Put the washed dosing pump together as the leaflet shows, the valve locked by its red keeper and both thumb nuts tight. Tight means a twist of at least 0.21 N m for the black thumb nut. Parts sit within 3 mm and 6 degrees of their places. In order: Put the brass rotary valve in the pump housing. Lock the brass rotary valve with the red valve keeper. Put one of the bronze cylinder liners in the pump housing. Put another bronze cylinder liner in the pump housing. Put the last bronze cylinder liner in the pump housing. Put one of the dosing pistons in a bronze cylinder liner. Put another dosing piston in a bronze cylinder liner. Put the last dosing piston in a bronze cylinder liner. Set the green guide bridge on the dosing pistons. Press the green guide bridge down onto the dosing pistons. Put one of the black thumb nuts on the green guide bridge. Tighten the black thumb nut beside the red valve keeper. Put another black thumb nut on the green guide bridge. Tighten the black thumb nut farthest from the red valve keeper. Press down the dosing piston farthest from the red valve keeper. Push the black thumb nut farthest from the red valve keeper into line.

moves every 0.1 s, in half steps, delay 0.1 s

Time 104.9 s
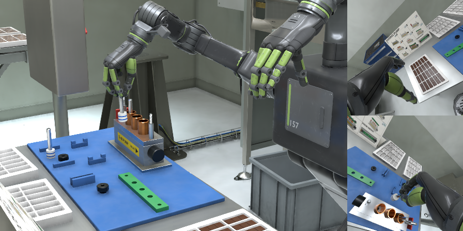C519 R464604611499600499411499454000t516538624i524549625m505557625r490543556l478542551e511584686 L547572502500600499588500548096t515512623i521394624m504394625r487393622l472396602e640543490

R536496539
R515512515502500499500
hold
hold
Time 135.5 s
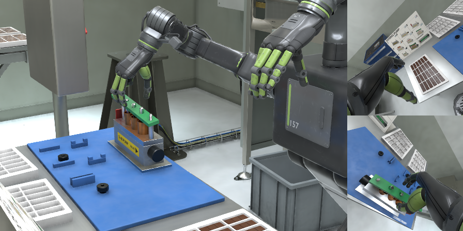C519 R470613616503599517415511448057t515511624i524582626m507582625r490540566l479539560e512588688 L547572502500600499588500548096t515512623i521394624m504394625r487393622l472396602e640543491

R503512503
R503514503
R502514501
R502514501
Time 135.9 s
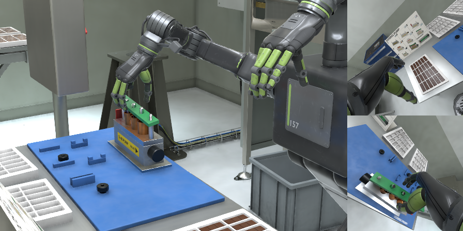C519 R470616617503598517415511448057t515511624i524582626m507582625r490540566l479539560e512589689 L547572502500600499588500548096t515512623i521394624m504394625r487393622l472396602e640543491

R502512501
R502508501
hold
hold
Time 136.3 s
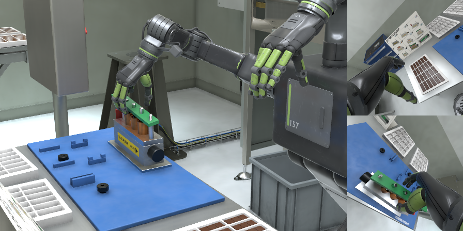C519 R471618617503598517415511448057t515511624i524582626m507582625r490540566l479539560e513590690 L547572502500600499588500548096t515512623i521394624m504394625r487393622l472396602e640543491

R500498500t500503500i500499500m500499500
Rt500506500i500495500m500495500
Rt500506500
Rt500505500i500495500m500495500
Rt500504500i500495500m500495500
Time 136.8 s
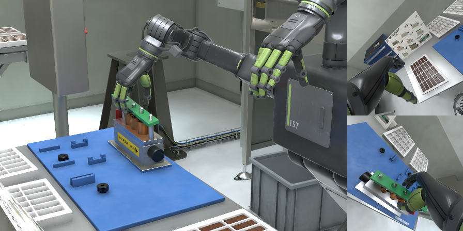C519 R470618617503598517415511448047t515516624i524578626m507578625r490540566l479539560e513590690 L547572502500600499588500548096t515512623i521394624m504394625r487393622l472396602e640543491

Rt500504500i500495500m500495500
Rt500504500i500495500m500495500
Rt500504500i500494500m500495500
Rt500504500i500495500m500495500
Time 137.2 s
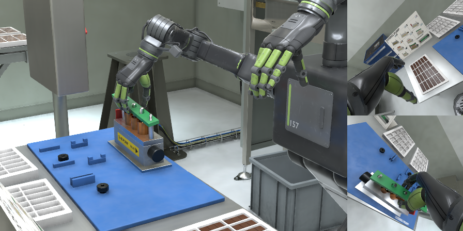C519 R470618617503598517415511448037t515520624i524572626m506572625r490540566l479539560e513590690 L547572502500600499588500548096t515512623i521394624m504394625r487393622l472396602e640543491

Rt500504500i500494500m500495500
Rt500499500i500494500m500495500
Ri500494500m500495500
Ri500500499m500495500
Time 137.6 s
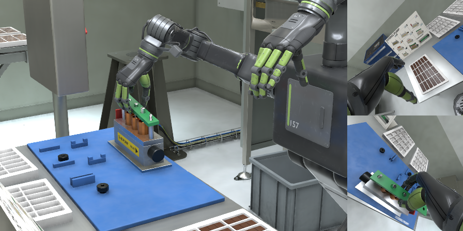C519 R470618617503598517415511448030t515521625i524567626m506566625r490540566l479539560e513590690 L547572502500600499588500548096t515512623i521394624m504394625r487393622l472396602e640543491

Rm500495500
Rm500495500
Ri500501500m500495500
Ri500501501m500495500
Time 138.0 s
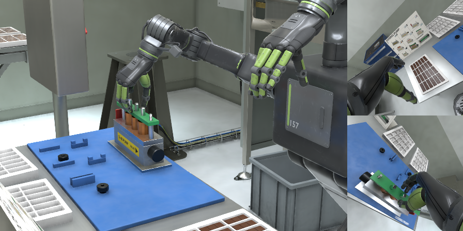C519 R470618617503598517415511448028t515520624i524567625m506560625r490540566l479539560e513590690 L547572502500600499588500548096t515512623i521394624m504394625r487393622l472396602e640543491

Rm500495500
Ri500501500m500495500
Rm500495500
Rt500507499i500496499m500498499
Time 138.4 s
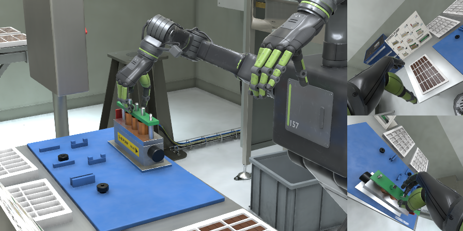C519 R470618617503598517415511448026t515520624i524568625m506554626r490540566l479539560e513590690 L547572502500600499588500548096t515512623i521394624m504394625r487393622l472396602e640543491

Rt501515497i499492498m499496497r500500498l500500498
Rt500507500i500496500m500498500r500500501l500501500
Rt500503501i500497501r500500501l500501500
Rt500496501m500502501l500500501
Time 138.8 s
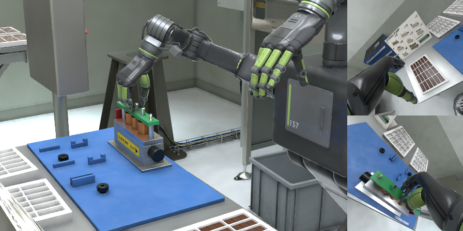C519 R470618617503598517415511448013t515529624i524563625m506551625r490540565l479539559e513590690 L547572502500600499588500548096t515512623i521394624m504394625r487393622l472396602e640543491

Ri500496500
Ri500494500
Ri500494500
Rt500506499i500499499m500498499
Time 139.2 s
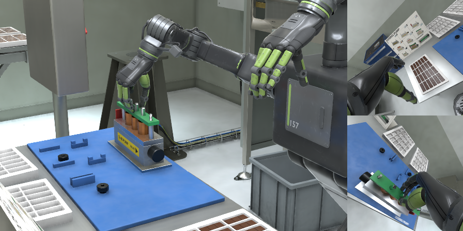C519 R470618617503598517415511448016t515526624i524560626m506553625r490540566l478539560e513590690 L547572502500600499588500548096t515512623i521394624m504394625r487393622l472396602e640543491

Rt501514497i499496497m500495497r500500498l500500498
Rt501520495i498493496m500492496r500500497l501500497
Rt501519494i498491496m499492496
Rt501517495i498489497r500500497l501501497
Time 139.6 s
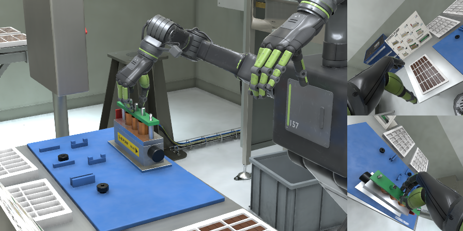C519 R470618617503598517415511448009t516532623i524560625m506551624r490540564l479539558e513590690 L547572502500600499588500548096t515512623i521394624m504394625r487393622l472396602e640543491

Rr500500497
Ri498488496l500500498
Rr500500497l500500498
hold
Rr500501497l500501498
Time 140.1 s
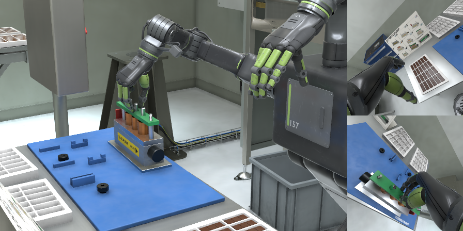C519 R470618617503599517415511448008t516532624i524560626m505550624r490540560l479540554e513590690 L547572502500600499588500548096t515512623i521394624m504394625r487393622l472396602e640543491

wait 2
Rt500516495r500501498l500501498
hold
Re504488501
R502498499502500499500r499501499
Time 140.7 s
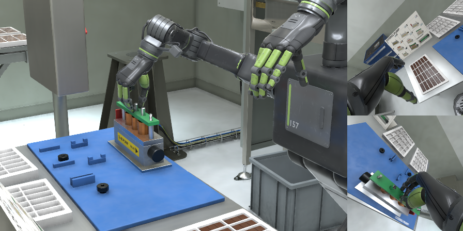C519 R470618617503599517415511448008t516532624i524560626m505550624r490541557l478541551e513590690 L547572502500600499588500548096t515512623i521394624m504394625r487393622l472396602e640543491

Re509476502
Re512474505
R502498501e512478505
Re511476503
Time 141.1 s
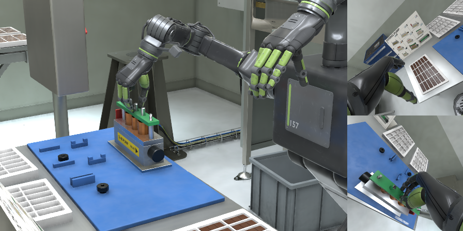C519 R470618617503598517415511448008t516532624i524560626m505550624r490542556l478542551e515586690 L547572502500600499588500548096t515512623i521394624m504394625r487393622l472396602e640543491

Re513472502
R502498501e515470502
Rt499516494m501494497r500501500e515472500
Re515470500
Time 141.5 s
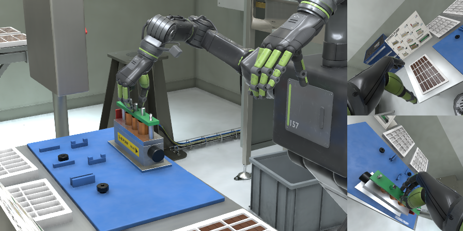C519 R470618617503599517415511448008t516533624i524560626m505550624r490542556l478542551e518580691 L547572502500600499588500548096t515512623i521394624m504394625r487393622l472396602e640543490

R502498501e516466497
R502498501e514472498
hold
hold
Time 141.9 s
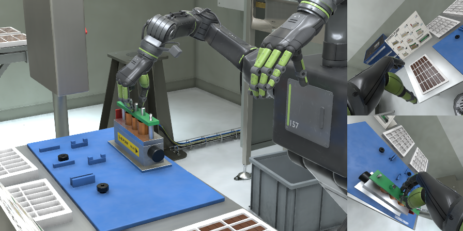C519 R470618617503599517415511448008t516532623i524560626m507551624r490543556l478542551e521574691 L547572502500600499588500548096t515512623i521394624m504394625r487393622l472396602e640543491

hold
Rt498511497i499492497m499496498
Rt499503499i500498499m500499499
Rt500499500i500501500m500501500
Rt500497500i500503500m500503500
Rt500495500i500506500m500506500
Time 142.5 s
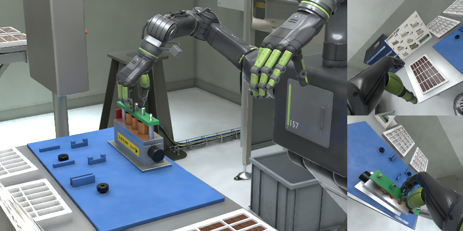C519 R471618617503598517415511448011t517531624i524561626m507552624r490543556l478542551e521574691 L547572502500600499588500548096t515512623i521394624m504394625r487393622l472396602e640543491

Rt499481500i500517500m501527500r500498504l501498503
Rt499478501i500519500m500525501r500499504l501498506
Rt499486501m499523501r500498507l500499504
Rm499510500l500499502
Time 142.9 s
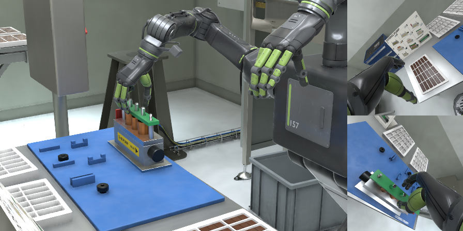C519 R471618617503598517416512448049t516513624i524578626m507576625r490541560l479540555e521574691 L547572502500600499588500548096t515512623i521394624m504394625r487393622l472396602e640543491

Rr500499505l500500502
Rr500500502
Rr500500502
Rl500500502
hold
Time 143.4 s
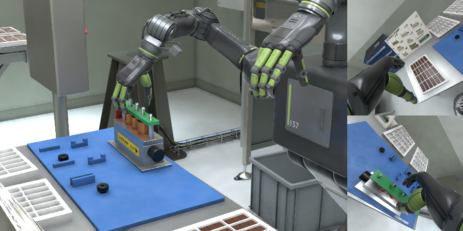C519 R471618617503598517416512448056t515511625i524582625m507583625r490540566l478539558e521574691 L547572502500600499588500548096t515512623i521394624m504394625r487393622l472396602e640543491

hold
R500490500l501500501
R498480499501502502500e497500497
R486462494499504502500e489500491
R466456489496506501500e478500481
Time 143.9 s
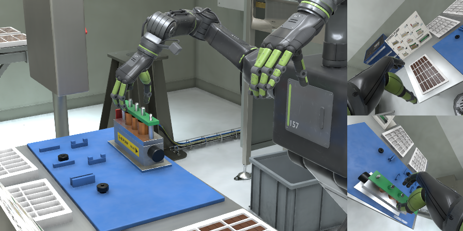C519 R470616617502598517415511449056t515511625i524582625m507583625r490540566l479539559e521573690 L547572502500600499588500548096t515512623i521394624m504394625r487393622l472396602e640543491

R432486482492510500500e463510471
R406528477490514501500e452524464
R398558477490516503500e454528463
R400572477491516505500
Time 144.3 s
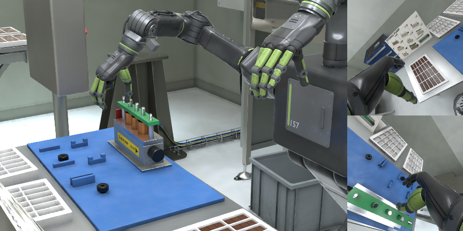C519 R454616613503599511411508456056t515511625i524582625m507583625r490540566l479539559e513576685 L547572502500600499588500548096t515512623i521394624m504394625r487393622l472396602e640543491

R406574477489514505500
R406574477489514505500
R406576477491516505500
R413572479491516505500e461520443
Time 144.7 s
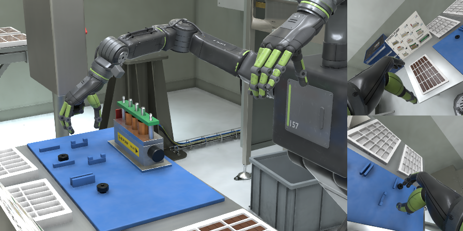C519 R432632609502600505406504466056t515511625i524582625m507583625r490540566l479539559e504580675 L547572502500600499588500548096t515512623i521394624m504394625r487393622l472396602e640543491

R437552485493510504500e473514456
R464528492495506504500
R486510496
hold
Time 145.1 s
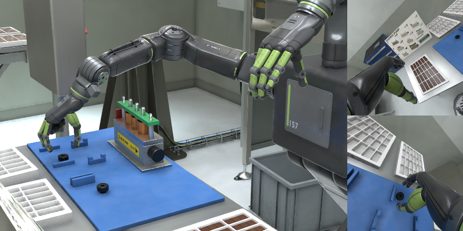C519 R420643606501600501404501473056t515511625i524582625m507583625r490540566l479539559e498583665 L547572502500600499588500548096t515512623i521394624m504394625r487393622l472396602e640543491

hold
hold
R501498502i500499500m500499500
R501506504t500504499i500495500m500495500
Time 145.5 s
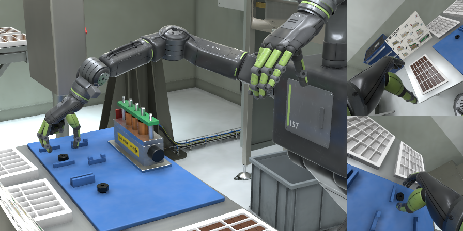C519 R420643606500600500404500473056t515511625i524582625m507583625r490540566l479539559e498583665 L547572502500600499588500548096t515512623i521394624m504394625r487393622l472396602e640543491

R500516508
R503524510t500505500i500495500m500495500e499524511
R502528508t500504500i500495500m500495500
R501524504t500504500i500495500m500495500
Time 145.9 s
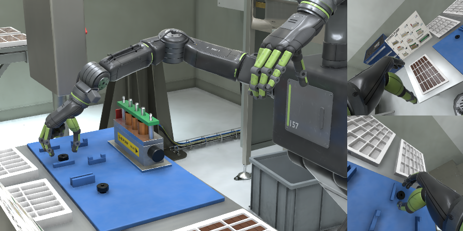C519 R420647608500600500404500473046t515516624i524577626m507577625r490540566l479539559e498586666 L547572502500600499588500548096t515512623i521394624m504394625r487393622l472396602e640543491

R502516499t500504500i500495500m500495500
R504508499t500504500i500495500m500495500
Rt500504500i500494500m500495500
Rt500504500i500494500m500495500
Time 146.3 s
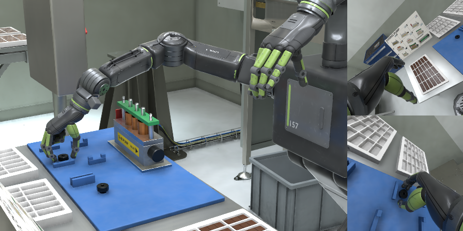C519 R420651608500600500404500473035t515520624i524570626m507571625r490540566l479539559e497588666 L547572502500600499588500548096t515512623i521394624m504394625r487393622l472396602e640543491

Rt499504500i500494500m500495500
Rt499504500i500494500m500495500
Rt500504500i500494500m500495500
R502498499t500499500i500494500m500495500
